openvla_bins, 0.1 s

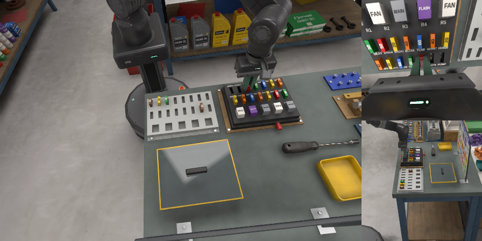R 237 -122 675, 9 51 86, -99 12 3, 8. Base. Camera 588, -9 -51 -86

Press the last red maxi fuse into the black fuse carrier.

128 128 128 128 128 128 0 128 128 128
